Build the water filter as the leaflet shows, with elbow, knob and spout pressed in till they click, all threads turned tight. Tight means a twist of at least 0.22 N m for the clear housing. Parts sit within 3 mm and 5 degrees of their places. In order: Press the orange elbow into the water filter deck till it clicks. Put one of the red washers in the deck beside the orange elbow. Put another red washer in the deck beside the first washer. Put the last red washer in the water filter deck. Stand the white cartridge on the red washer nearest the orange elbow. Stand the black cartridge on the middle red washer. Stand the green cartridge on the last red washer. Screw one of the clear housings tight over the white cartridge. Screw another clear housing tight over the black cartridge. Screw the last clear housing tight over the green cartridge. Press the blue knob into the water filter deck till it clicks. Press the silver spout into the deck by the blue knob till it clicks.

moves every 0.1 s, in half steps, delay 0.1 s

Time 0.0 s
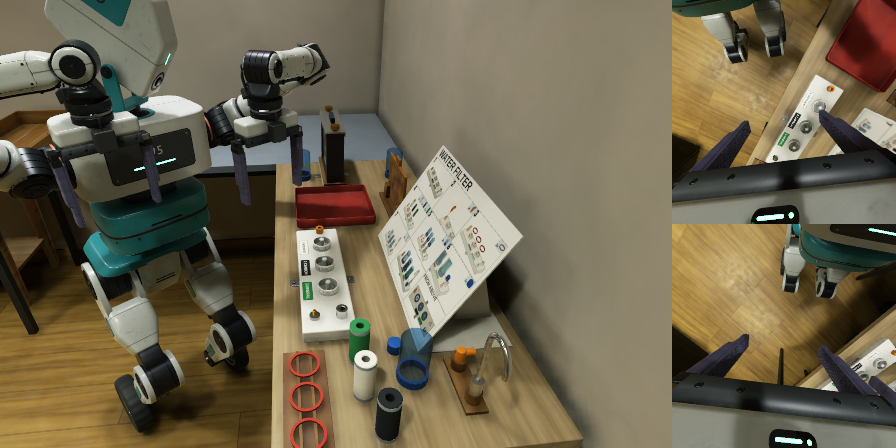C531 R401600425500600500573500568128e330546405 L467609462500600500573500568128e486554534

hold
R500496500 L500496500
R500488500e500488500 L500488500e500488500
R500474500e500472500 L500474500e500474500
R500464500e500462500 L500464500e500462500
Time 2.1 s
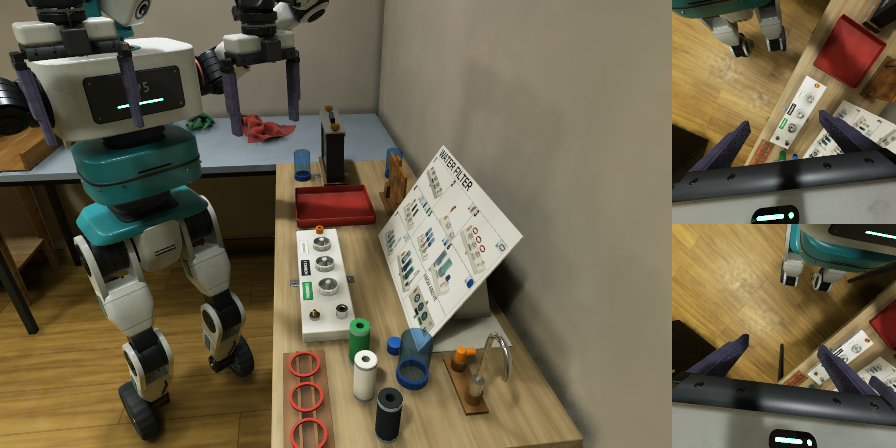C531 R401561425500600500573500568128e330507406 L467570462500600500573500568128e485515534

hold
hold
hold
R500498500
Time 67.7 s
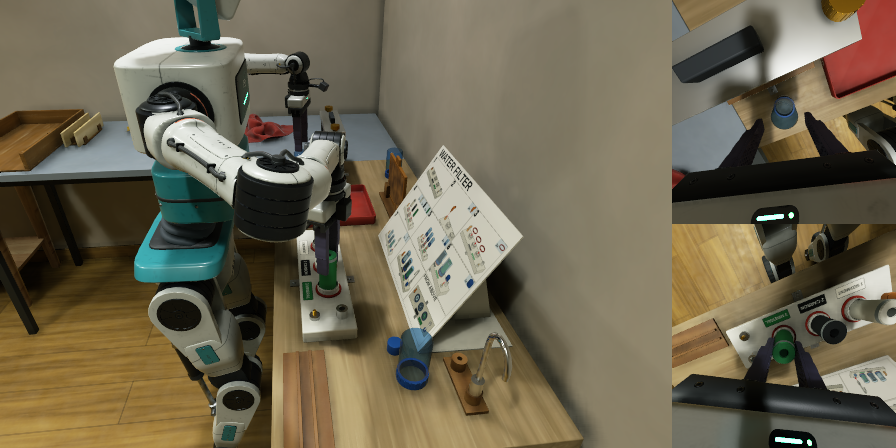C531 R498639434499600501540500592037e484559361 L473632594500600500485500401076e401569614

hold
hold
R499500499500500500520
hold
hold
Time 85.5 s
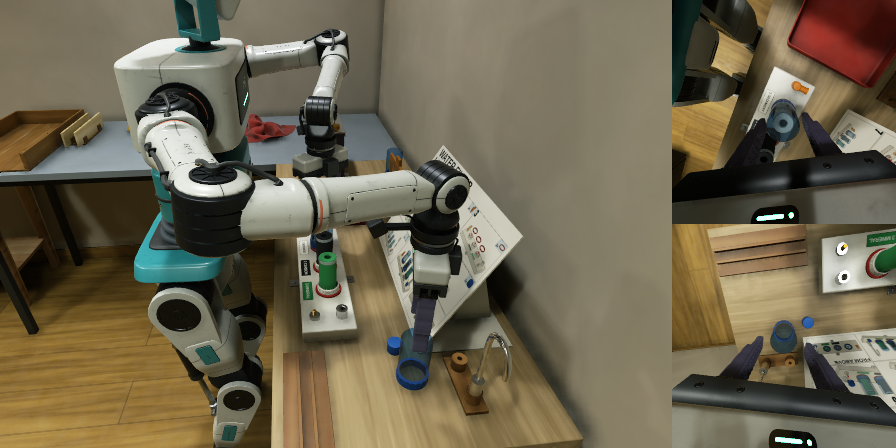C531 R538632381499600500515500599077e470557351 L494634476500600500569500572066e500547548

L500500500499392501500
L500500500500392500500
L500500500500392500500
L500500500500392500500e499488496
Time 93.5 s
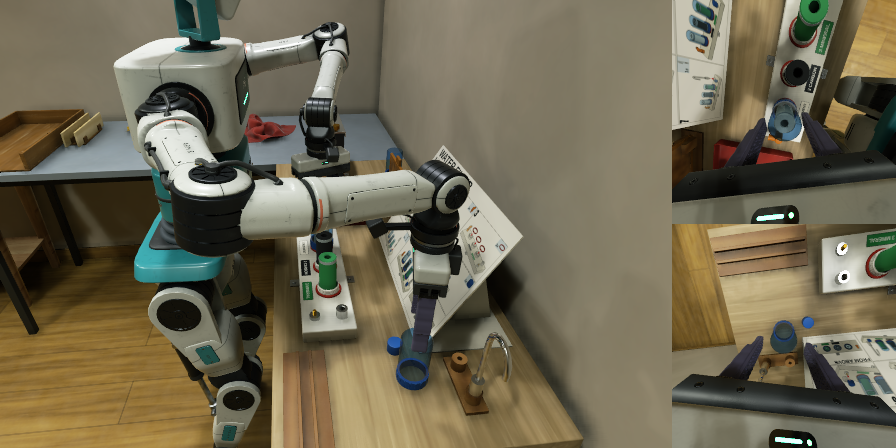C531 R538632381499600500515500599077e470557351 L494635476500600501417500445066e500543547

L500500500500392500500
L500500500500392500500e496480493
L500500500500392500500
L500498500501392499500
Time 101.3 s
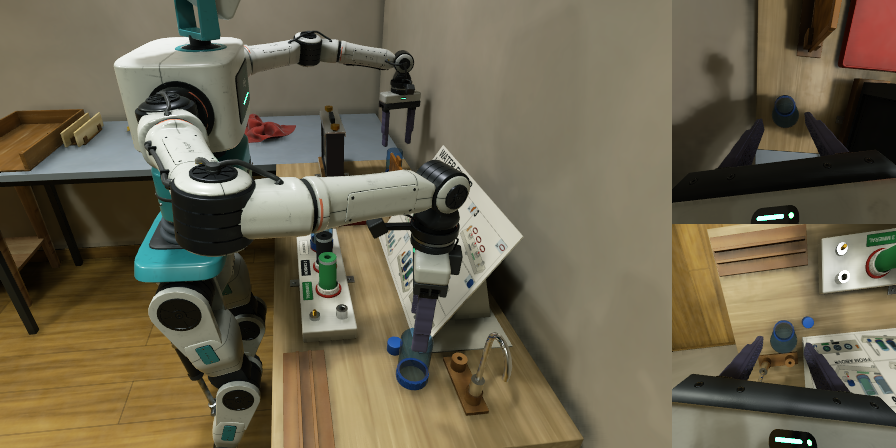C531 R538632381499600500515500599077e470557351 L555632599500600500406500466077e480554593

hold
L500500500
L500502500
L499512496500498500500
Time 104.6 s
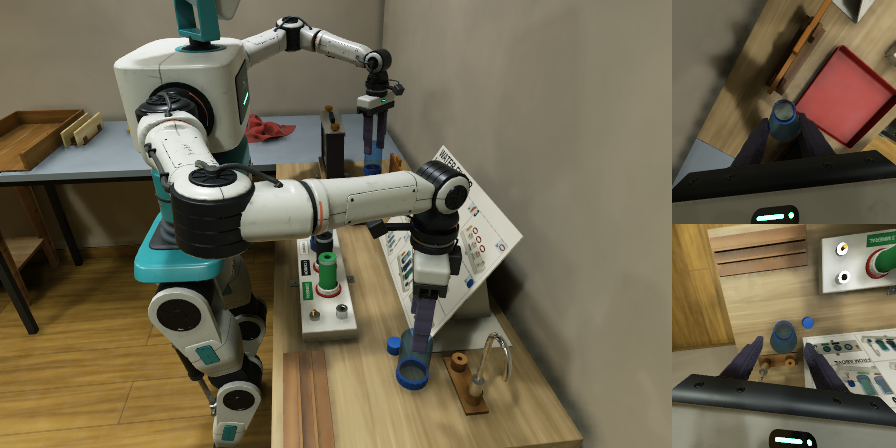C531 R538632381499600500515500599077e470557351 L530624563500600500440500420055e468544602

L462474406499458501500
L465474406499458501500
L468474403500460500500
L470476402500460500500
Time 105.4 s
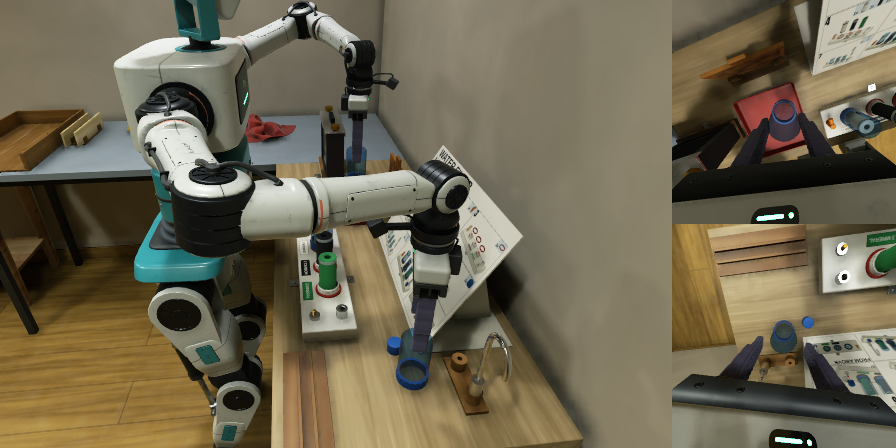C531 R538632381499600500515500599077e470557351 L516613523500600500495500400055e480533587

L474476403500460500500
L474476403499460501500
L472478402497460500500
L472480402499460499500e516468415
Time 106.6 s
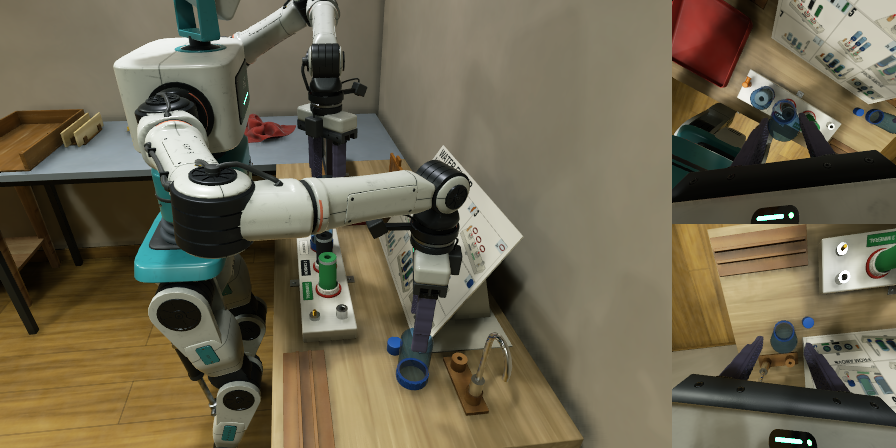C531 R538632381499600500515500599077e470557351 L497607459501600500573500432055e490519531

L497516491
L500506500
hold
hold
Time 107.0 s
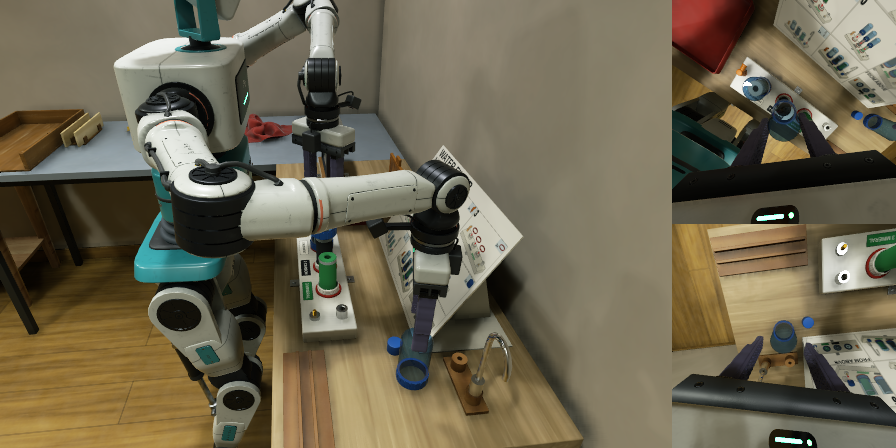C531 R538632381499600500515500599077e470557351 L496611454500600500578500438055e491521526

L503532503
L506562503
L503568500500500500500
L501560499
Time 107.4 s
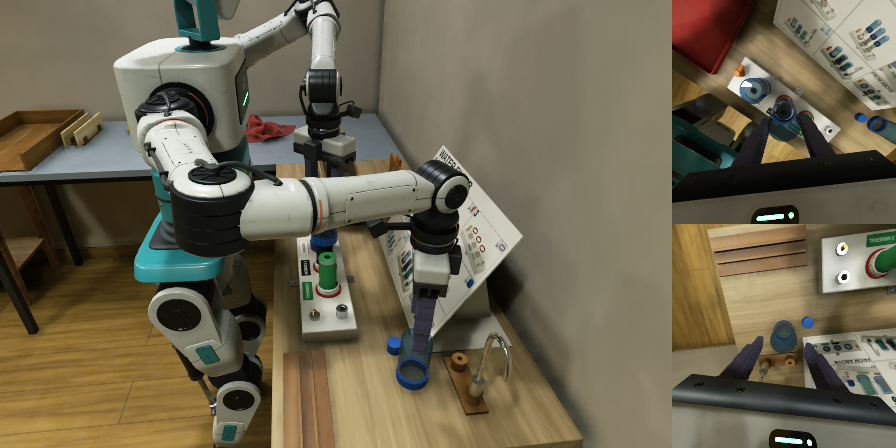C531 R538632381499600500515500599077e470557351 L497618455500600500578500438055e492524525

L500550500
L500542500
L500530500
L500520500
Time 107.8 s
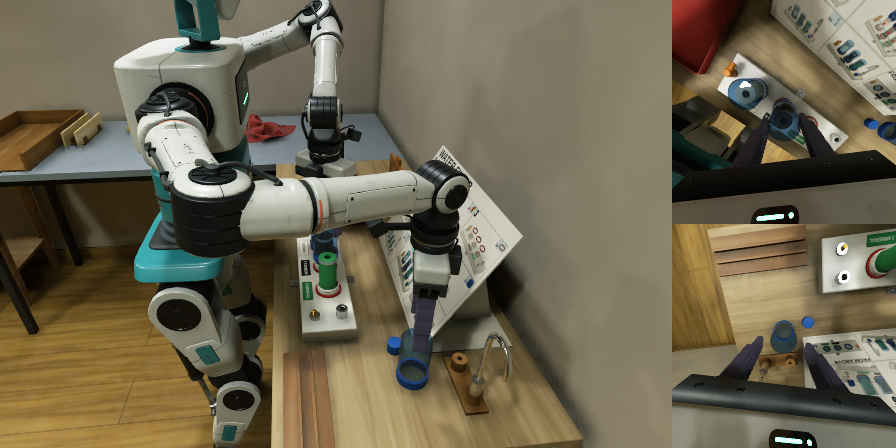C531 R538632381499600500515500599077e470557351 L497630455500600500578500438055e494530522

L500510500
hold
hold
L504504499500544500500
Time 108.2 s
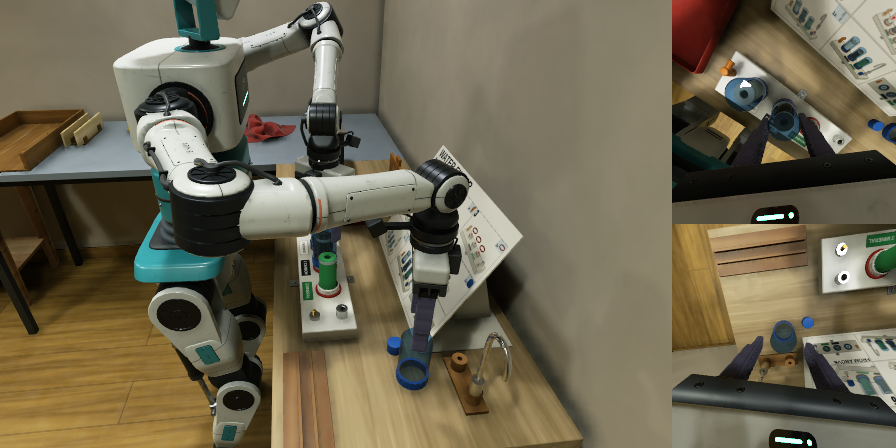C531 R538632381499600500515500599077e470557351 L496632455500600500578500437055e494531522

L504504499500590500500
L503504500500604500500
L503504500500606500500
L503504500500608500500
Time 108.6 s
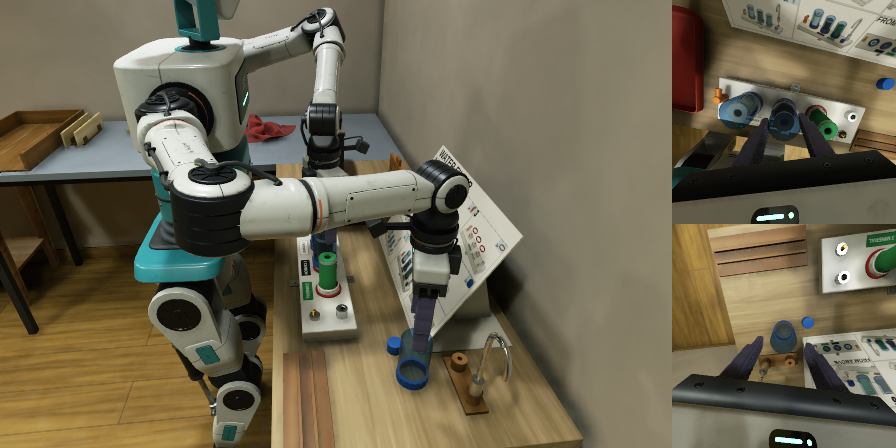C531 R538632381499600500515500599077e470557351 L496632455500600500536500407055e496534523

L503504500500608500500
L504504502500606500500
L504504502500606500500
L504504502500606500500
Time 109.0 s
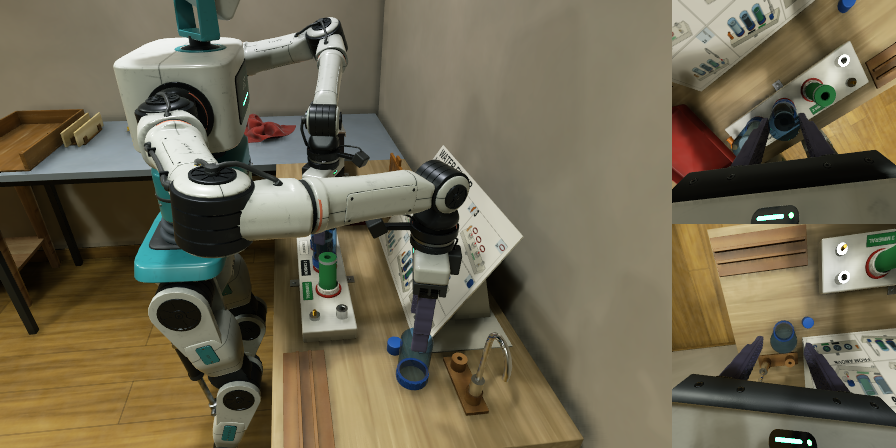C531 R538632381499600500515500599077e470557351 L496632455500600500448500415055e498540526

L504504502500606500500
L504504502500608500500
L504504502500608500500
L506504503500606500500
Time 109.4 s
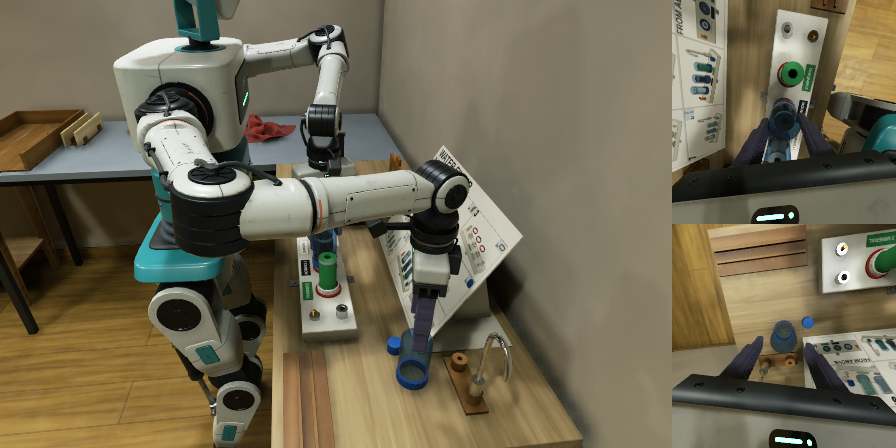C531 R538632381499600500515500599077e470557351 L496632454500600500402500479055e499544527

L506504503500606500500e503510506
L506504503500606500500
L506504503500606500500
L506504503500608500500
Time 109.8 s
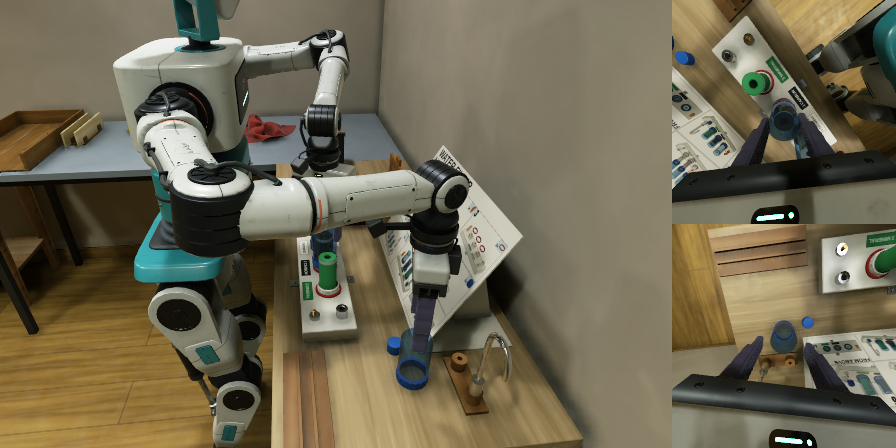C531 R538632381499600500515500599077e470557351 L496633455500600500412500548055e499546527

L506504503500608500500
L507504502500606500500
L507504502500606500500
L507504502500606500500
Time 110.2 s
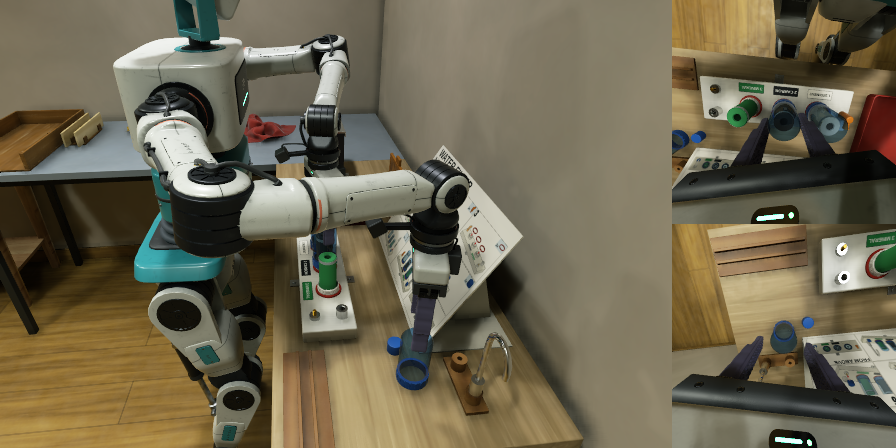C531 R538632381499600500515500599077e470557351 L496633455500600500484500599055e500549528

L507504502500606500500
L507504502500606500500
L507504502500606500500
L506504500500608500500
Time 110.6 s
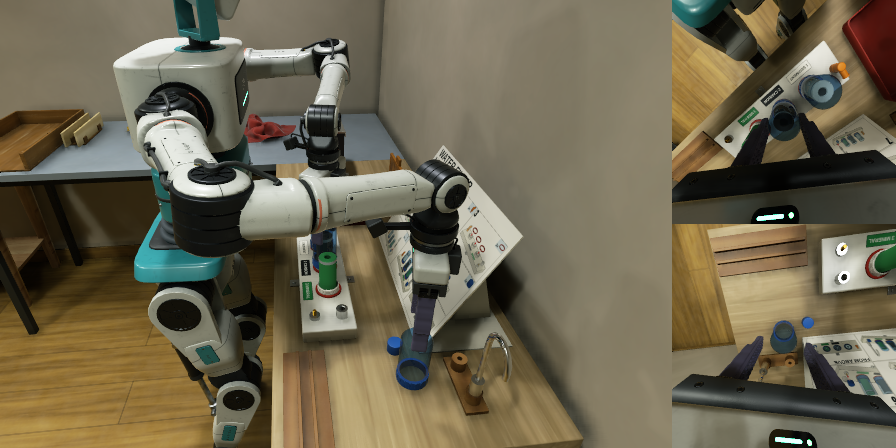C531 R538632381499600500515500599077e470557351 L496633455500600500552500585055e500551528

L506504500500600500512
L506504500500562500500
hold
L506504500
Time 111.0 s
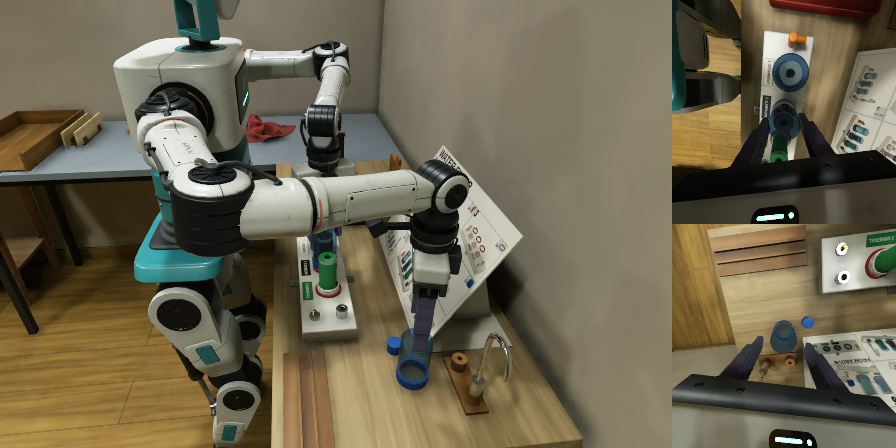C531 R538632381499600500515500599077e470557351 L496633455500600500594500534056e500552529

hold
hold
L499500499500454500500e499488496
L500500497500408500500
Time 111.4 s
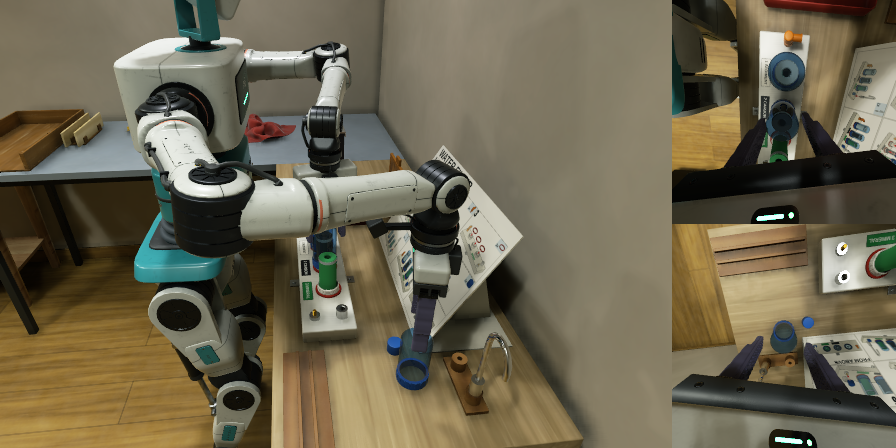C531 R538632381499600500515500599077e470557351 L497633455500600500593500538067e500552529

L500498497500394500500
L499500499500392500500
L500500500500390500500
L500500500500390500500
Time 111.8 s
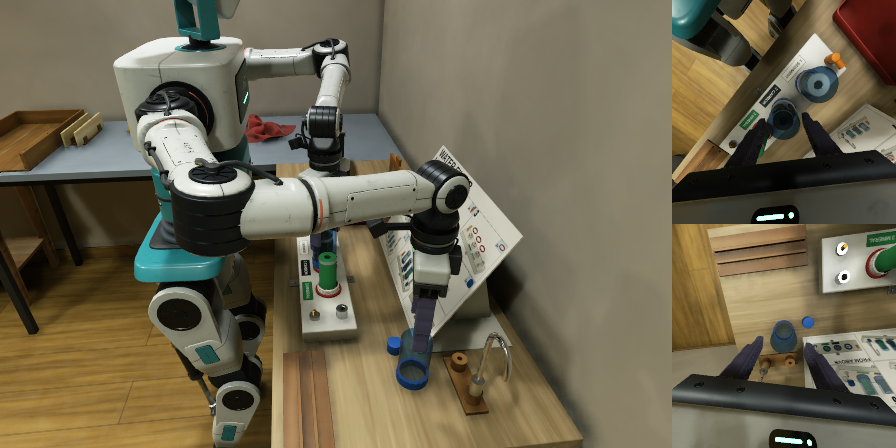C531 R538632381499600500515500599077e470557351 L497633454500600500536500593067e500550528

L500500500500392500500
L500500500500392500500
L500500500500392500500
L500500500500392500500
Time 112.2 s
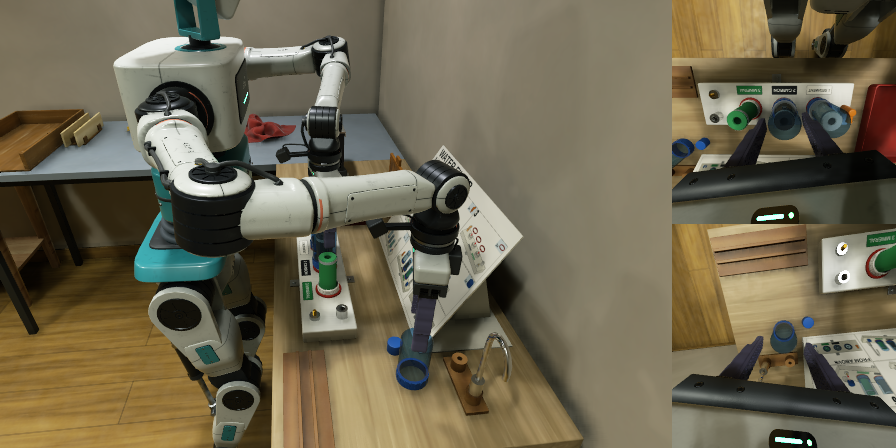C531 R538632381499600500515500599077e470557351 L497633454500600500455500589067e500548527

L500500500500392500500e497484497
L500500500500392500500
L500500500500390500500
L500500500500390500500
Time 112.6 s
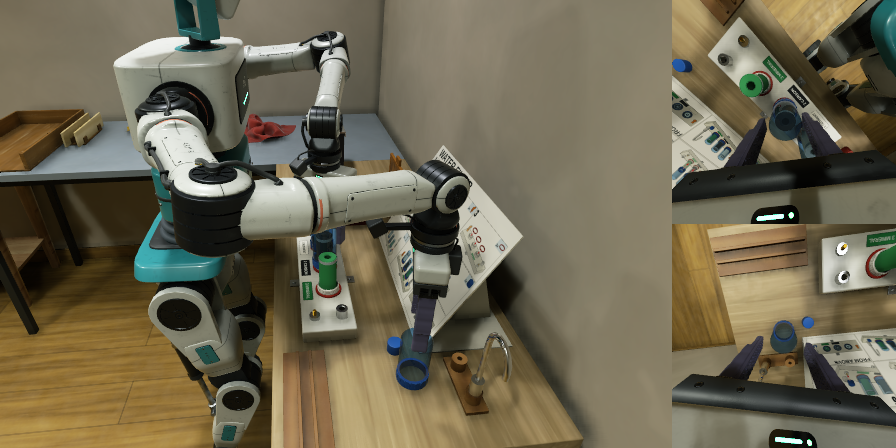C531 R538632381499600500515500599077e470557351 L497633454500600500404500526067e499545526

L501500501499392499500
L500500500499392499500
L500500500500392500500
L500500500500392500500e494480494
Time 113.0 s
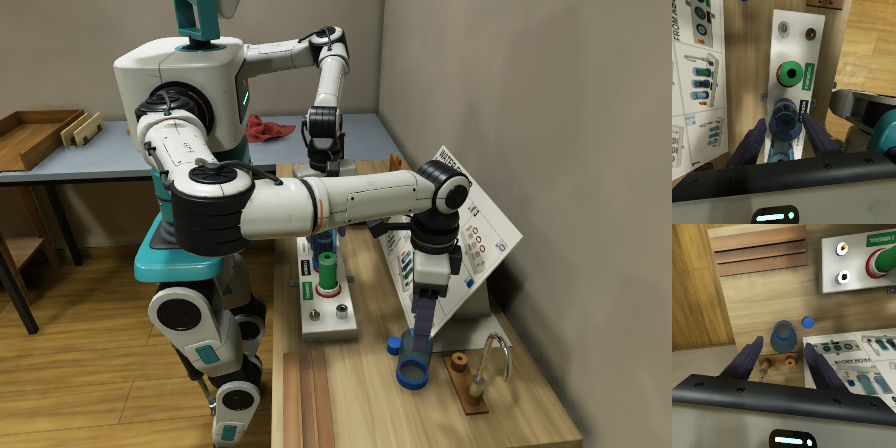C531 R538632381499600500515500599077e470557351 L497633455500600500416500446067e498542526

L500500500500392500500
L497500500500392500500
L499500499500392500500
L500500500500392500500
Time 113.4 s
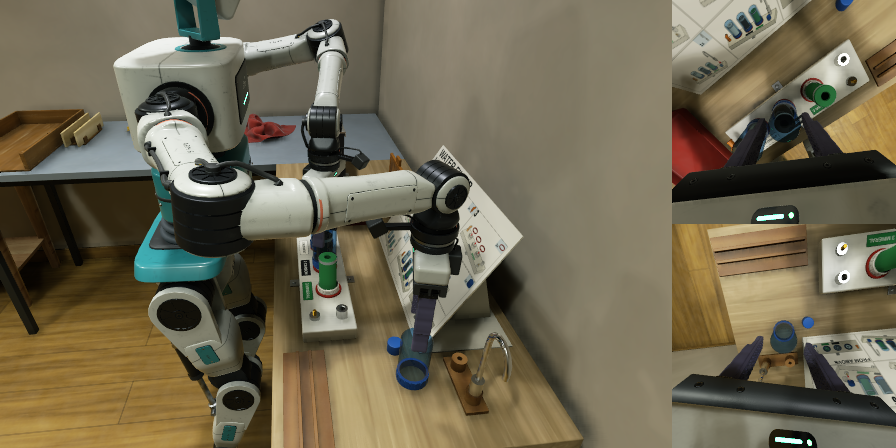C531 R538632381499600500515500599077e470557351 L496633454500600500483500401067e497538524

L500500500500390500500
L501500501500398500500
L500500500500438500500
L500500500500480500500
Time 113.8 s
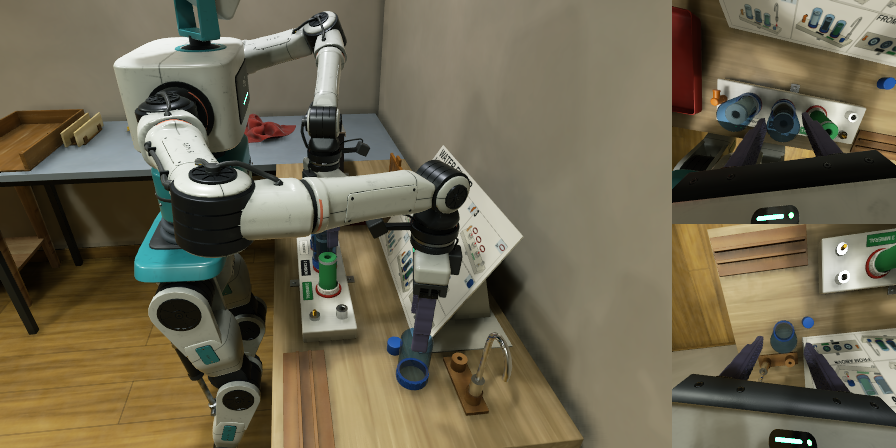C531 R538632381499600500515500599077e470557351 L497633455500600500556500417067e496535523

hold
L500500500500500500482
hold
hold
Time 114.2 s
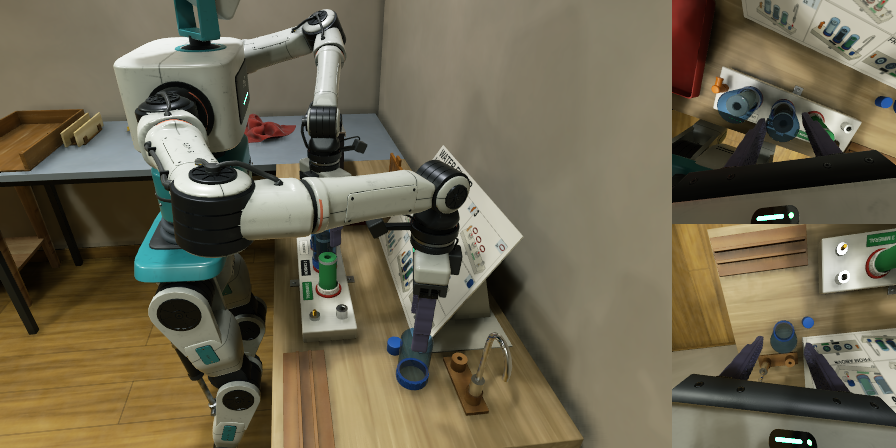C531 R538632381499600500515500599077e470557351 L497633454500600500560500420067e496535523

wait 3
L503500497499500499492
hold
hold
L503500497499548499500
L503500497499594501500
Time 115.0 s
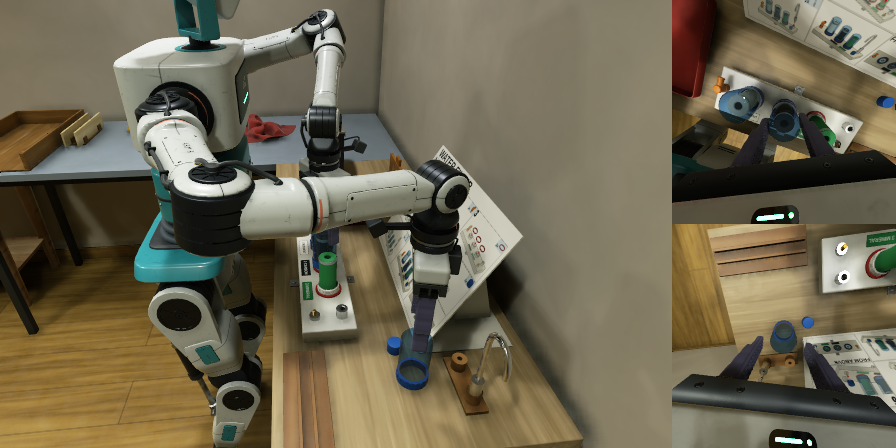C531 R538632381499600500515500599077e470557351 L496633455500600500559500420055e496535523

L503500497499608501500
L503500497499608501500
L501500499499610501500e504512507
L501500499499610501500
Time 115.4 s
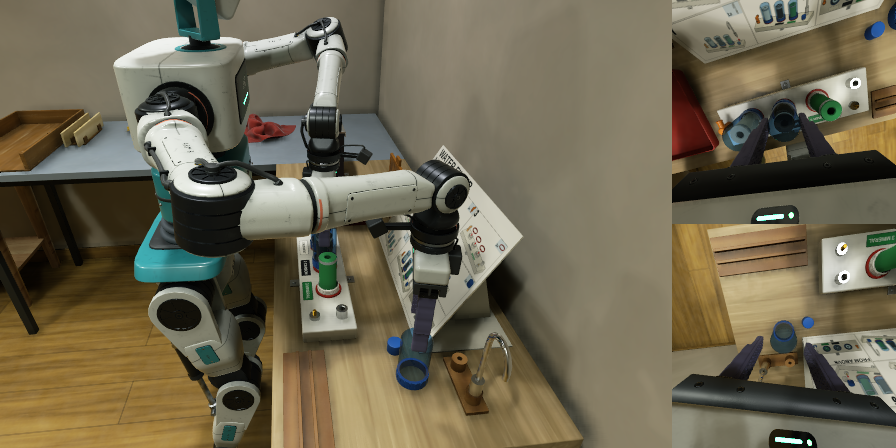C531 R538632381499600500515500599077e470557351 L496633455500600500487500401055e497539525

L501500499499610501500
L503500500499608501500
L503500500499608501500
L503500500500608500500
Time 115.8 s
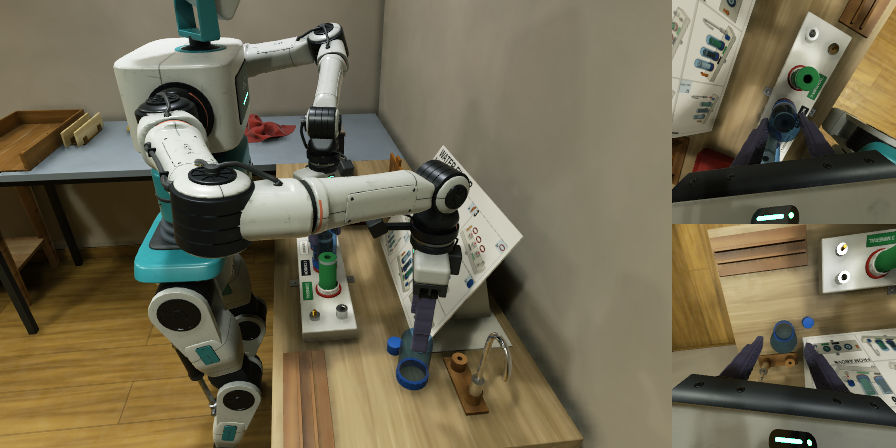C531 R538632381499600500515500599077e470557351 L496634454500600500418500443055e498542526

L503500500500608500500
L504500502500608500500
L504500502500610500500
L504500502501610501500
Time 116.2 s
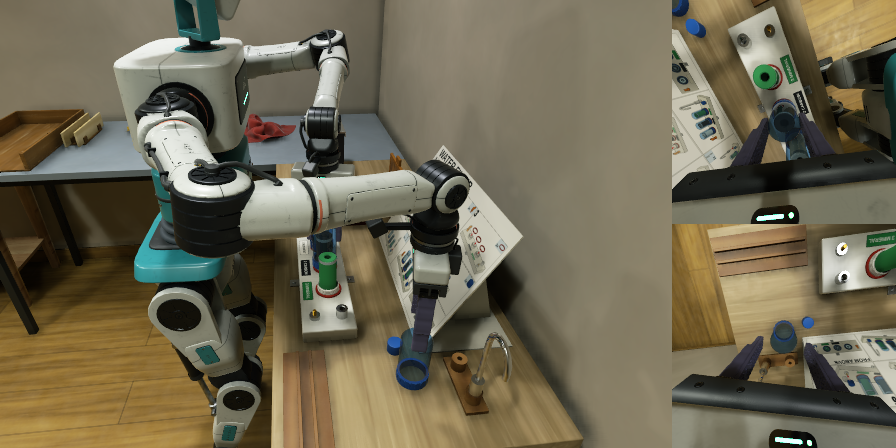C531 R538632381499600500515500599077e470557351 L496634454500600500403500523055e499546527

L506500500501608501500
L506500500500608500500
L506500500500608500500
L506500500500608500500
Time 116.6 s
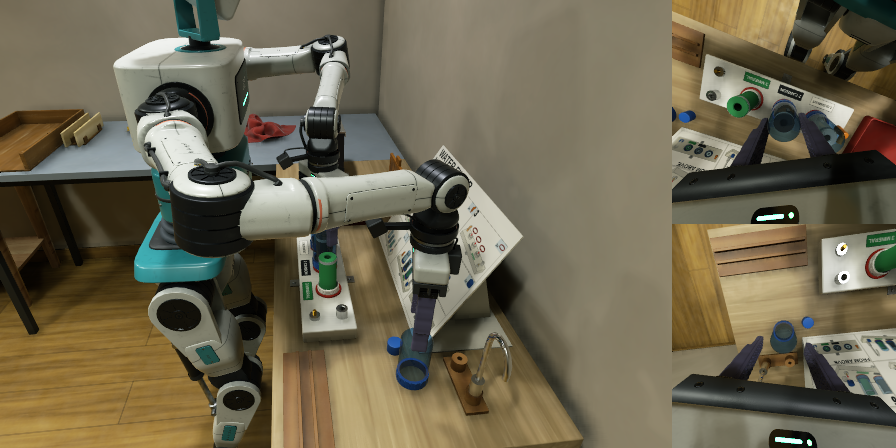C531 R538632381499600500515500599077e470557351 L496634455500600500452500588055e500549528

L507500499500608500500
L507500499501608499500
L507500499501608499500
L507500499501608499500
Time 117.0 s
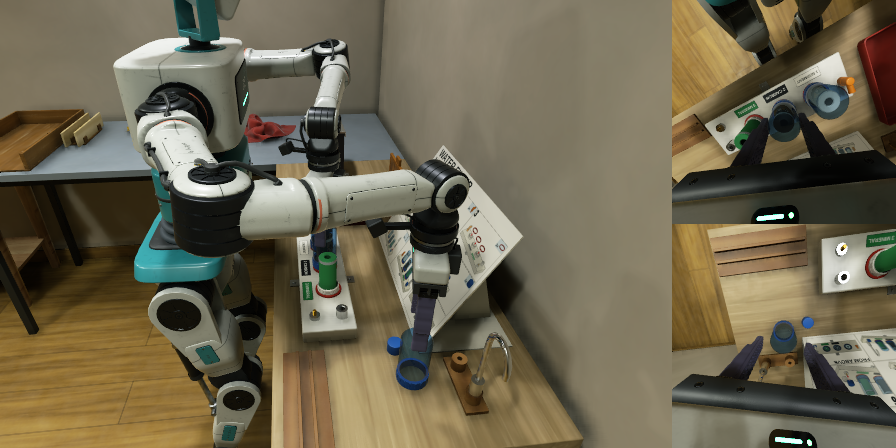C531 R538632381499600500515500599077e470557351 L496634455500600500532500595055e500551528

L506500497501608499500
L506500497501602499511e499496496
L506500497500562500500
L506500497500520500500
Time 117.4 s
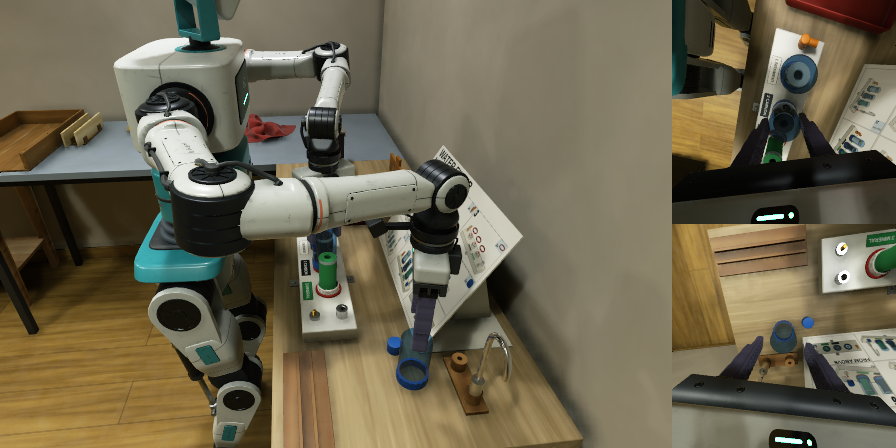C531 R538632381499600500515500599077e470557351 L496634455500600500591500542055e500552528

hold
L503500497500500500500
hold
hold
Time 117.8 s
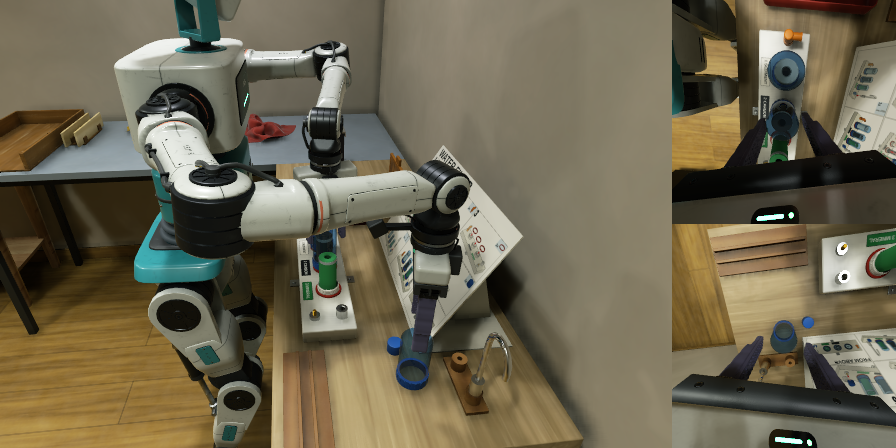C531 R538632381499600500515500599077e470557351 L497634454500600500594500533066e500552528

hold
L500500500500454500500
L500500500500406500500
L500500500500392500500
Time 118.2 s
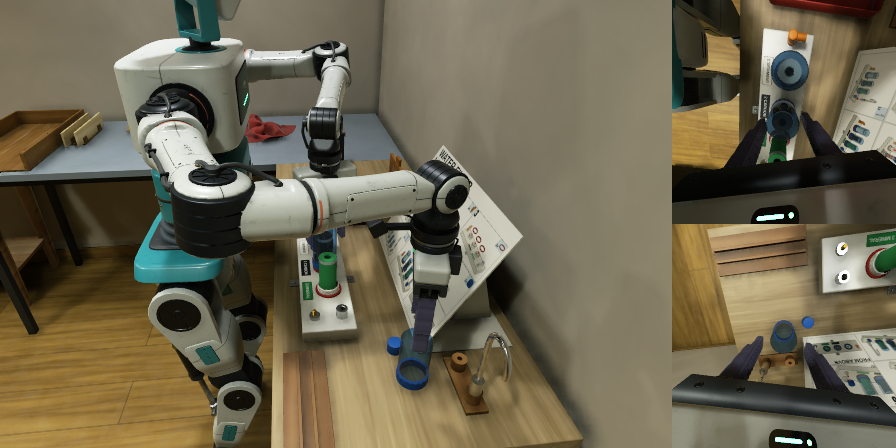C531 R538632381499600500515500599077e470557351 L497634454500600500589500546066e500552528

L500500500500392500500
L499500501500392500500
L499500501500392500500
L500500500500392500500
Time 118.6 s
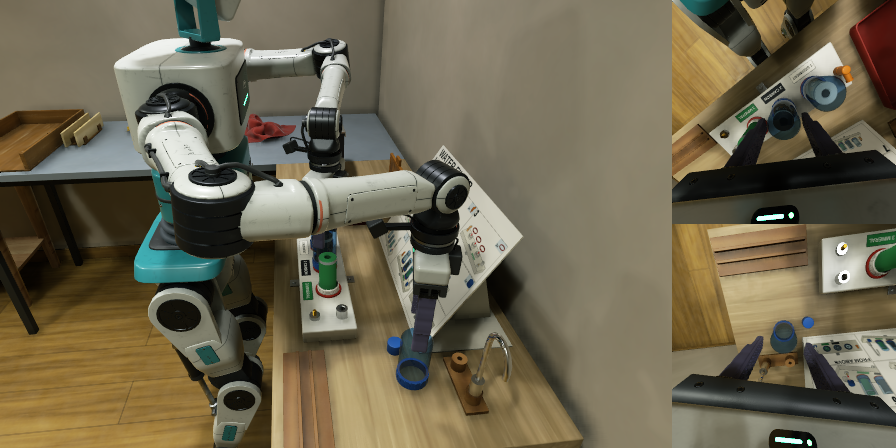C531 R538632381499600500515500599077e470557351 L497634455500600500516500599066e500550528

L501500499500392500500
L500500500500390500500
L500500500500390500500
L500500500499392501500
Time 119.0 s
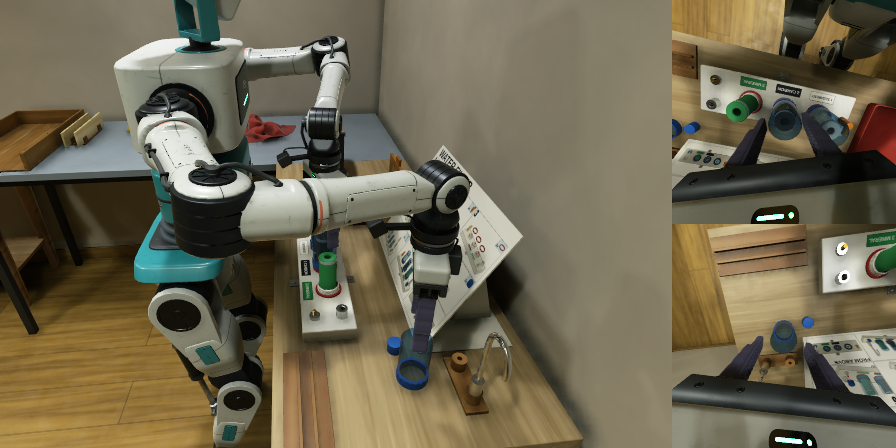C531 R538632381499600500515500599077e470557351 L497634454500600500446500584066e500549527

L500500500500392500500e497482497
L501500501500392500500
L500500500500392500500
L500500500500392500500
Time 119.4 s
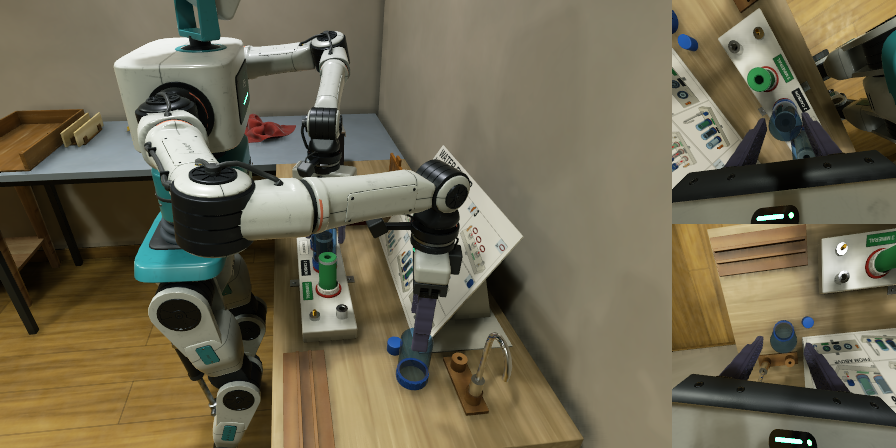C531 R538632381499600500515500599077e470557351 L497634455500600500400500506066e499545526

L500498500500392500500
L500500500500390500500
L500500500500390500500
L500500500500392500500
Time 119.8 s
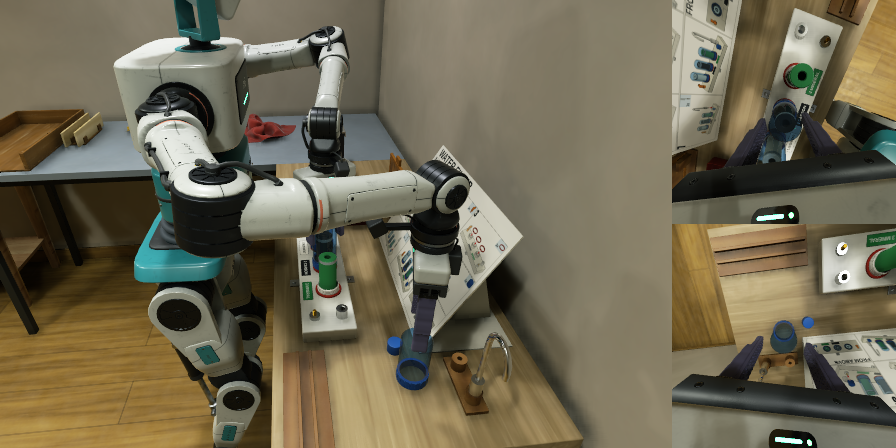C531 R538632381499600500515500599077e470557351 L497634455500600500429500430066e498542526

L500500500500392500500
L500500500500392500500
L500500500500392500500
L500500500500392500500e490474487
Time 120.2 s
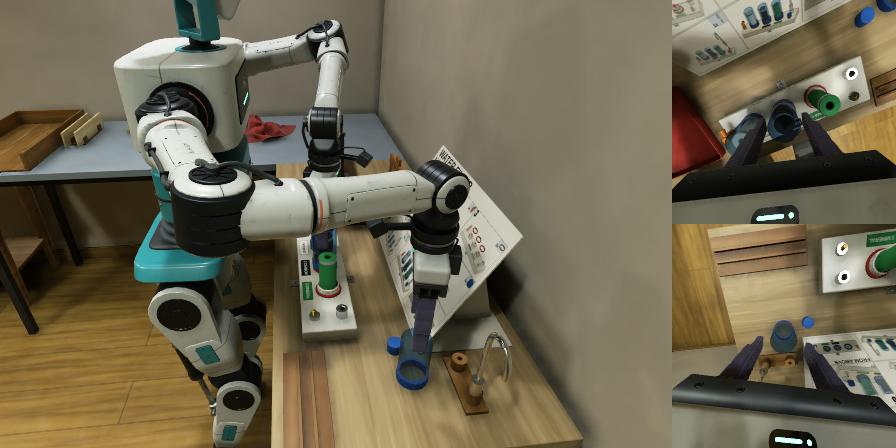C531 R538632381499600500515500599077e470557351 L497634455500600500494500400066e497540525

L499500499500400500500
L500500500500438500500
L500500500500478500500
hold
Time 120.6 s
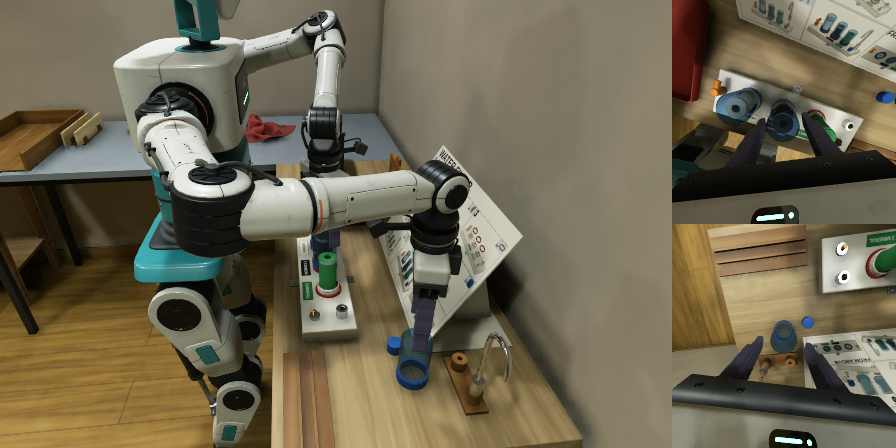C531 R538632381499600500515500599077e470557351 L497634454500600500559500419066e496535523

L500500500500500500482
hold
hold
hold
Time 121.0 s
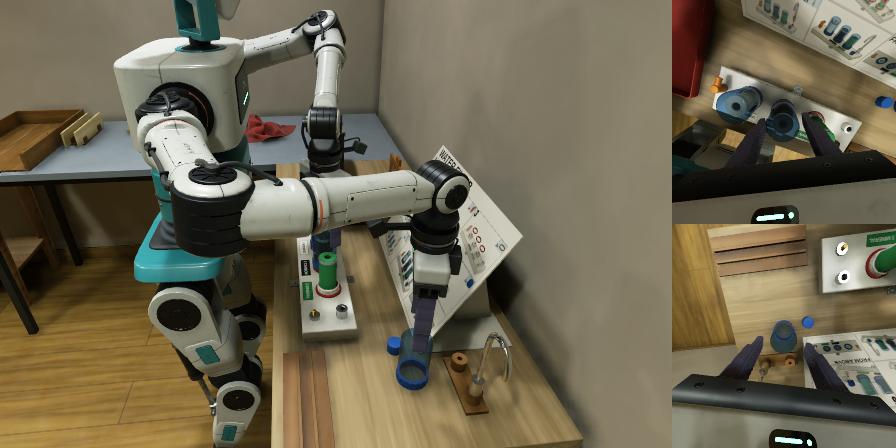C531 R538632381499600500515500599077e470557351 L496634455500600500559500420055e496535523

hold
hold
L503500497500502500492
hold
hold
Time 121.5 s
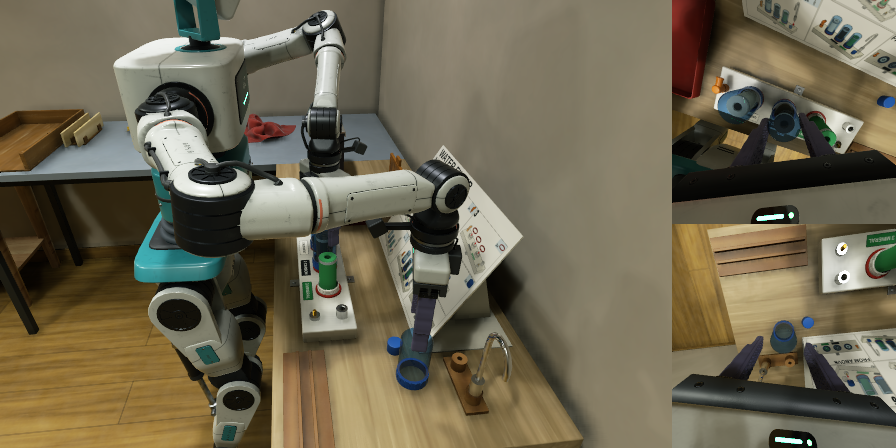C531 R538632381499600500515500599077e470557351 L496634455500600500559500419055e496535523

L503500497499546499500
L503500497499592499500
L503500497500608500500
L501500499500608500500
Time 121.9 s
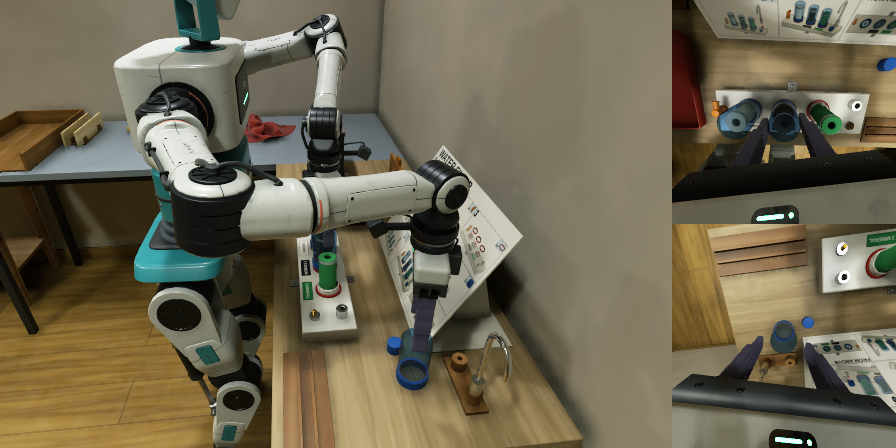C531 R538632381499600500515500599077e470557351 L496634455500600500518500402055e497537524

L501500499499608499500
L501500499500608500500
L501500499500608500500
L503500500500610500500
